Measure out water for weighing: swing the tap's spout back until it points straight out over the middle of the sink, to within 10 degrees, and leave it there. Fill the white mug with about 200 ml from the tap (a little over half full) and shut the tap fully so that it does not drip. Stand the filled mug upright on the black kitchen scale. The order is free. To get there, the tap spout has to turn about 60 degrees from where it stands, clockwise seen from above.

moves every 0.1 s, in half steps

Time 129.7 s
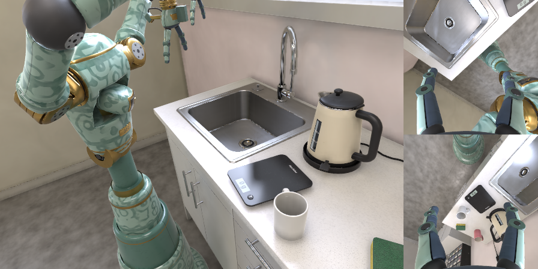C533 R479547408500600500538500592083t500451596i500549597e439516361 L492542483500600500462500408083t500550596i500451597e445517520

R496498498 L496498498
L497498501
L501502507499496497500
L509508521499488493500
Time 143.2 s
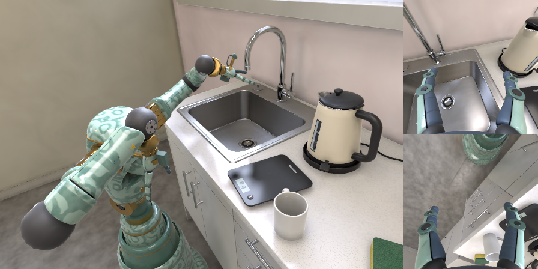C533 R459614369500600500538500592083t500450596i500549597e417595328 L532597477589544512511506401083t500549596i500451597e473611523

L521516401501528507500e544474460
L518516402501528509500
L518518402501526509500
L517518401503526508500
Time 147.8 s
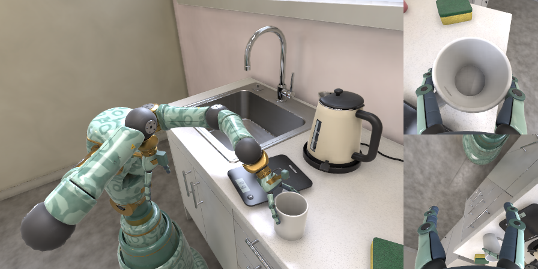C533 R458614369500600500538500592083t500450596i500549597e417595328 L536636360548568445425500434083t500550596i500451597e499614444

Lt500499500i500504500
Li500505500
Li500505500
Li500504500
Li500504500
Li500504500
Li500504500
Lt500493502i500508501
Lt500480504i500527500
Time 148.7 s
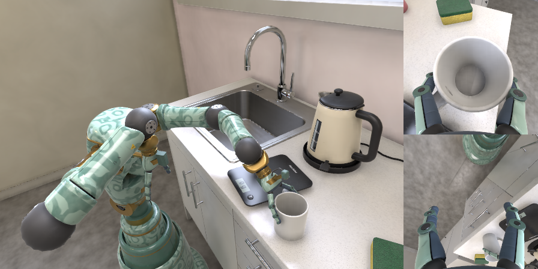C533 R459614369500600500538500592083t500450596i500549597e417595328 L537637360548568445425500434076t500547596i500460597e499614444

Lt500468501i500544491
Lt500465499i500550485
L500484506t500466498i500551483
L501466513t500466497
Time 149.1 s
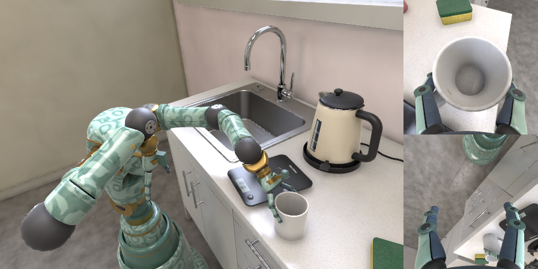C533 R459614369500600500538500592083t500450596i500549597e417595328 L537636360548568445425500434071t500543597i500461597e499614445

L503442529500498500500i500550484
R498498504 L505424547500496500500
L509436573500492500500e510472556
L514462594500486500500e513482574
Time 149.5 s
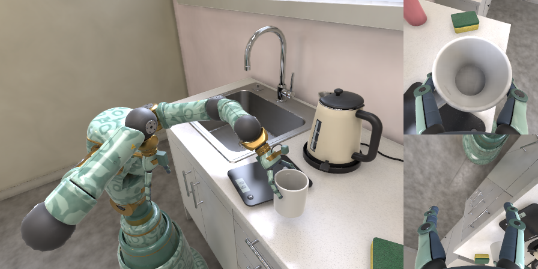C533 R459614369500600500538500592083t500450596i500549597e417594328 L538623370550568447427500432071t500543597i500461597e500608452

L517482606500482500500e511490584
L516492608500482500500
L514494609500480500500
L512498609500480500500
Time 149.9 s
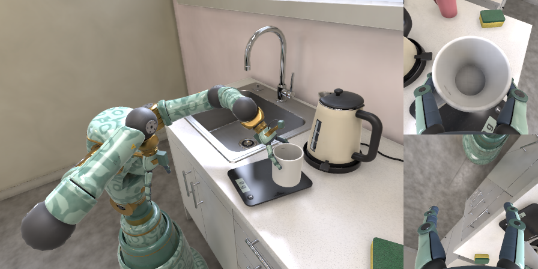C533 R459614369500600500538500592083t500450596i500549597e417594328 L542621390556568453436500423071t500543597i500461597e502607472

L509498610500480500500
L508498609500480500500e482502581
Re502500501 L504498607500482500500
L501498608500482500500
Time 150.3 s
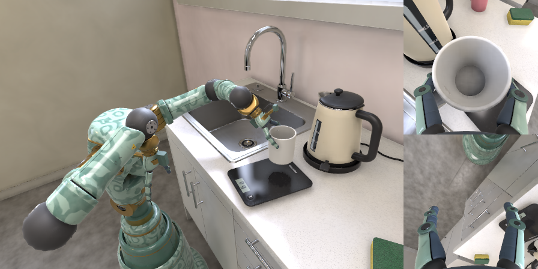C533 R459614369500600500538500592083t500450596i500549597e417595328 L544621414562568462448500415071t500543597i500461597e498608491

L497498609500480500500
L495502608500480500500
L493502607500480500500
L491502607500480500500
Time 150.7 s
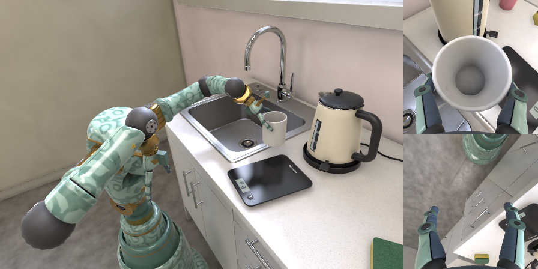C533 R459614369500600500538500592083t500450596i500549597e417594328 L544622441568568473463500407071t500543597i500461597e489611507

L489502606500482500500
L489500608500482500500
L489500608502480501500
L489502606502480501500
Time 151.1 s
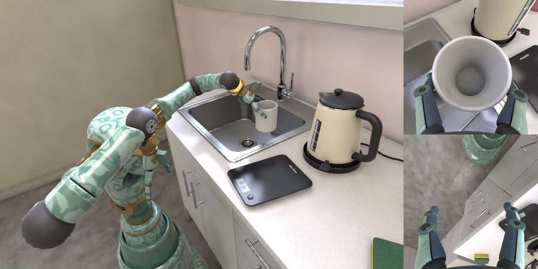C533 R459614369500600500538500592083t500450596i500549597e417594328 L543622461571568481475499403071t500543597i500461597e477615520

L490506604500482500500
L489512606500482500500
L488522603500480500500
L489534597500480500500
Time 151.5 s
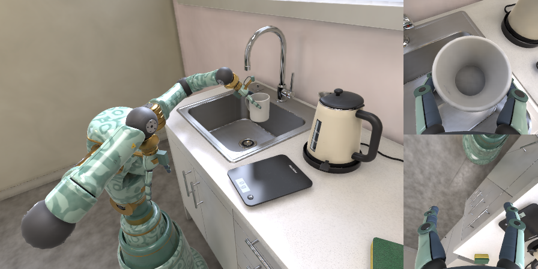C533 R459614369500600500538500592083t500450596i500549597e417594328 L541625485572569492489499401071t500543597i500461597e464618529

L488550588500482500500
L487564581500484500500e447516519
L487576568503486499500e455514514
L488584556503488499500e463510511
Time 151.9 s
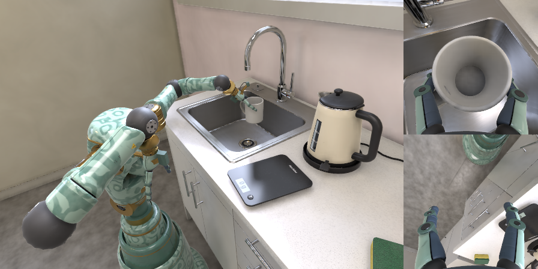C533 R459614369500600500538500592083t500450596i500549597e417595329 L539638504573569501502500400071t500543597i500461597e452621533

L487592547500490500500e474504507
L488596540500490500500e483504504
L489594537500492500500e495504502
Re503500499 L491590533500492500500e503506499
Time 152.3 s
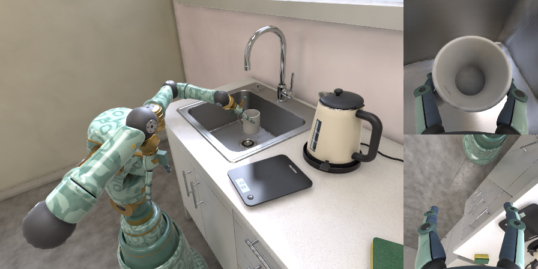C533 R459614369500600500538500592083t500450596i500549597e417595329 L537661515572569508511500401071t500543597i500461597e447622534

L492570525500494500500
L493544517500496500500
L494522509
L497508503
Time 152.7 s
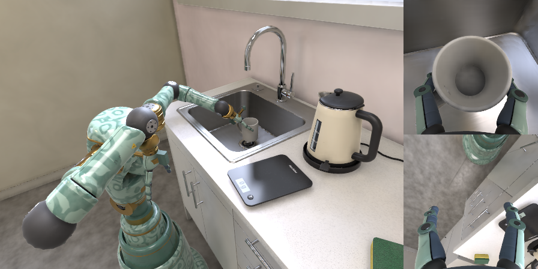C533 R459614369500600500538500592083t500450596i500549597e417595328 L536673520572569510514500401071t500543597i500461597e448623534

hold
hold
hold
hold
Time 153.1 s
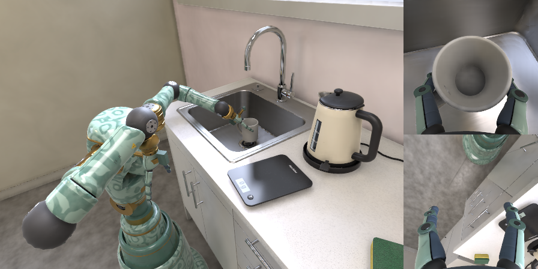C533 R459614369500600500538500592083t500450596i500549597e417595328 L536674520572569510514500401071t500543597i500461597e448623534

L497496497
L496494494
hold
hold
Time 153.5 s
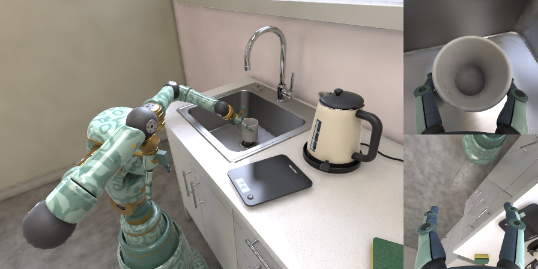C533 R459614369500600500538500592083t500450596i500549597e417595328 L536673519572569510514500401071t500543597i500461597e448623534

L498498499
L496508498
L496518500
L496522500
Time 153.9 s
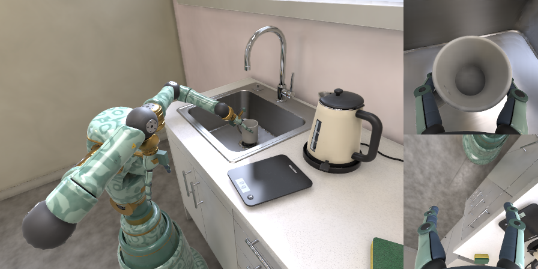C533 R459614369500600500538500592083t500450596i500549597e417595328 L536676519572569510514500401071t500543597i500461597e449623534

L496520498t500475500i500541492
L496512498t500491502i500515501
Lt500501500i500499500
Lt500503500i500497500
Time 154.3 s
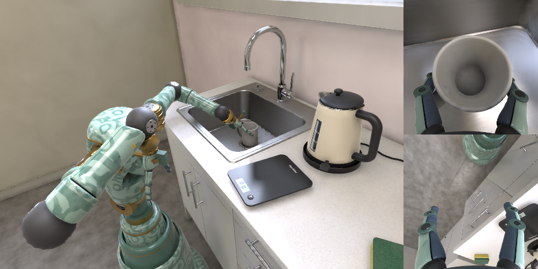C533 R459614369500600500538500592083t500450596i500549597e417595328 L535679519572569510514500401074t500545596i500460597e450623534

Lt500504500i500495500
Lt500505500i500492500
hold
Lt500501500i500497500
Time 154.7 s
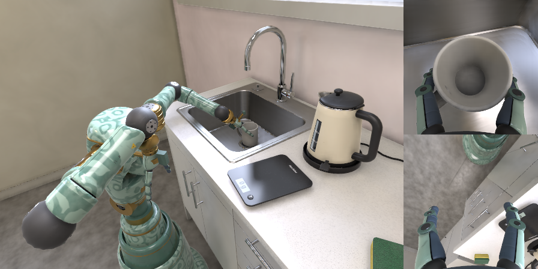C533 R459614369500600500538500592083t500450596i500549597e417595328 L535679519572569510514500401083t500551596i500451597e450623534

hold
hold
Lt500499500
hold
L499498502
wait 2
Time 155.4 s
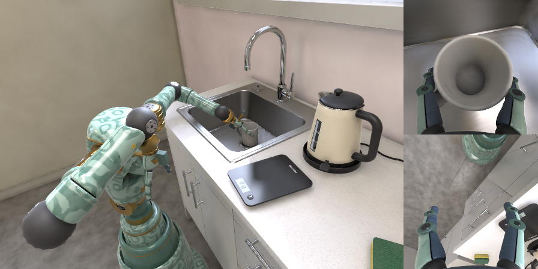C533 R459614369500600500538500592083t500450596i500549597e417595328 L536679520572569510514500401083t500550596i500451597e450623534

hold
L488486497
L476470497
L461448495501498498500
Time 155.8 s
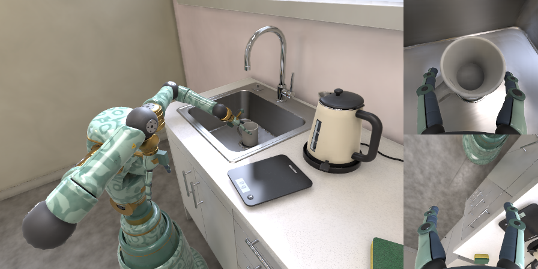C533 R459614369500600500538500592083t500450596i500549597e417595328 L532675519572569510514500401083t500550596i500451597e447623534

L459428490502496496500t500496501i500506500
L488416487503490493500t500487500i500512500
L524414484505482487500i500511500
L551420482507478483500t500490499i500510499
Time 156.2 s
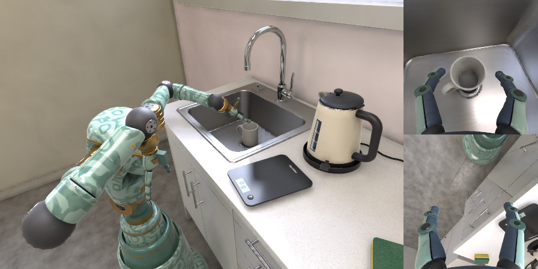C533 R459614369500600500538500592083t500450596i500549597e417595328 L533657516575563520524502403064t500538596i500462597e442622535

L565424483509474484500t500494500i500510500
L570426483509474482500t500495500i500511500
L570426481508474481500t500495500i500511500
L570426483508474481500t500495500i500505500
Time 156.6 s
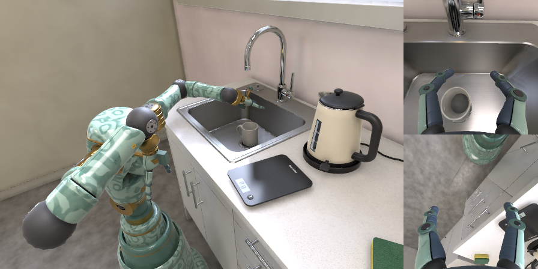C533 R459614369500600500538500592083t500450596i500549597e417595328 L549641513577551538543503410045t500531596i500474597e459621531

L571426484509474482500t500494500i500504500
L572428488509474482500t500499500
L573430495509476482500t500494499i500517496e579480448
L576438509509478484500t500496500i500501500e573478443
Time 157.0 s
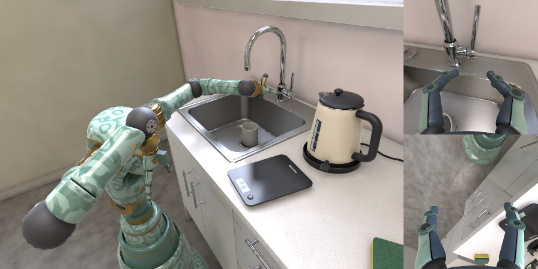C533 R459614369500600500538500592083t500450596i500549597e417595328 L565626512574539555559502420031t500525596i500483596e477617521

L578446525506480485500t500487498i500514496e563480439
L576462542505484487500t500499500i500493501e556486441
L571478553504490491500e549490442
L558496554e543496446
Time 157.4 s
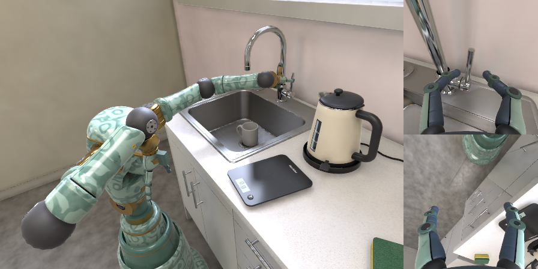C533 R459614369500600500538500592083t500450596i500549597e417594328 L582620521570531564567500426031t500522596i500480596e489614509

L544510546501498498500e536500450
L531512534
L522508526
L511504515
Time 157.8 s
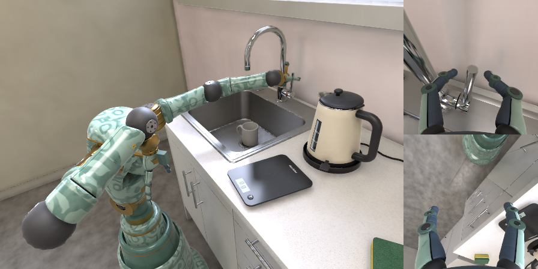C533 R459614369500600500538500592083t500450596i500549597e417595328 L589622528570531564568499426034t500523596i500477597e495614499

hold
L497500501
L496498500
Lt500496500i500505500
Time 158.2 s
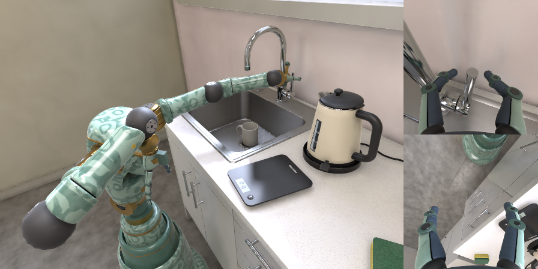C533 R459614369500600500538500592083t500450596i500549597e417595328 L590622529570531564568499426034t500523596i500477597e496614497

hold
Lt500496500i500505500
Lt500496500i500505500
Lt500496500i500505500
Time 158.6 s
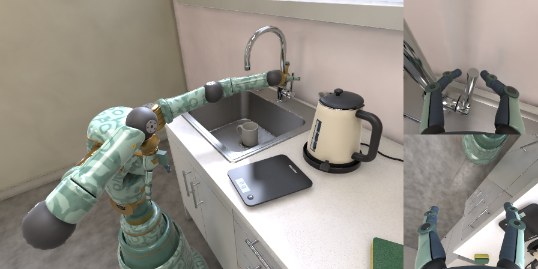C533 R459614369500600500538500592083t500450596i500549597e417595328 L590622529570531564568499426023t500518596i500484597e496614497

Lt500496500i500505500
Lt500496500i500505500
Lt500496500i500505500
Lt500496500i500505500
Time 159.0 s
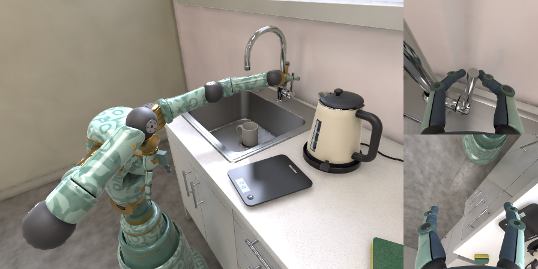C533 R459614369500600500538500592083t500450596i500549597e417595328 L590622529570531564568499426012t500513596i500489597e496614497

Lt500496500i500505500
Lt500496500i500505500
Lt500496500i500505500
Lt500496500i500505500
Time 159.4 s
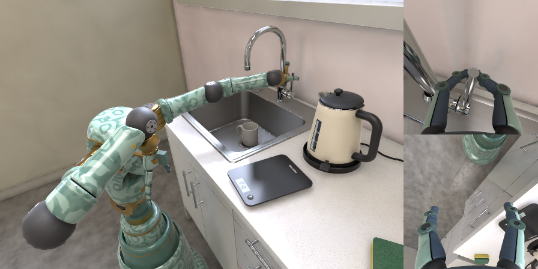C533 R459614369500600500538500592083t500450596i500549597e417595328 L589622529570531564568499426002t500508596i500495597e496614497

Lt500496500i500505500
Lt500496500
Li500501499
Lt500491495i500515491
Lt500487493i500521487
Lt500496498i500508497
Lt500497498i500507497
hold
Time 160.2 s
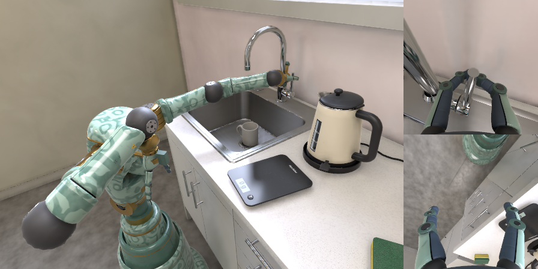C533 R459614369500600500538500592083t500450596i500549597e417595328 L590622529570531564568499426000t500505596i500497597e496614497

L493498497t500497498
hold
Li500506497
Li500506497
hold
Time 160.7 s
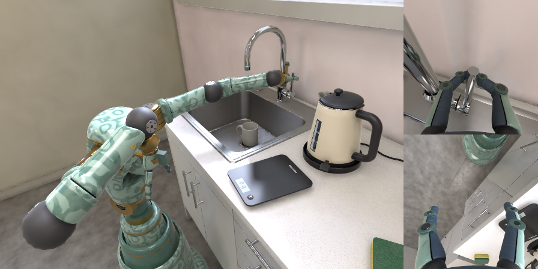C533 R459614369500600500538500592083t500450596i500549597e417595328 L589622528570531564568499426000t500505596i500498597e495614498

L494498500
L487498495
L479498489t500497498
L472498484
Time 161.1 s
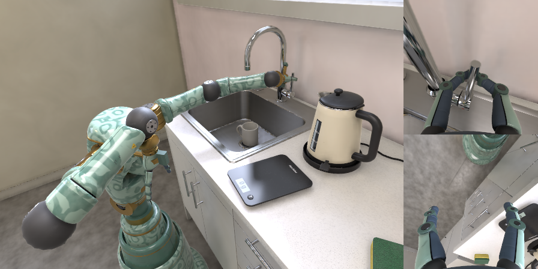C533 R459614369500600500538500592083t500450596i500549597e417595328 L587623527570531564568499426000t500507596i500498597e494615502

L466500482
L465498479t500482489i500521484
L471498482t500472478i500532465
L481498488t500469471i500534454
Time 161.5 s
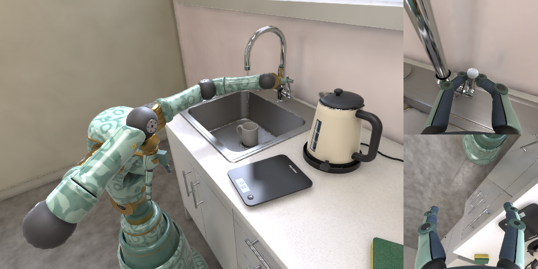C533 R459614369500600500538500592083t500450596i500549597e417595328 L582623525570531564568499426000t500504595i500501595e489615508

L489496491t500472474i500532457
hold
Lt500473476i500532458
hold
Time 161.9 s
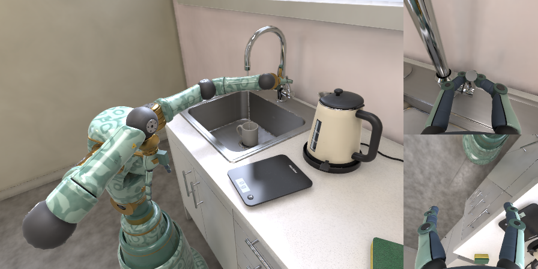C533 R459614369500600500538500592083t500450596i500549597e417595328 L582623525570531564568500426000t500503594i500502594e489615509

L493496495t500476479i500530464
L496496498t500488492i500517485
L498498499t500507501i500492500
L501498503t500515502i500482502
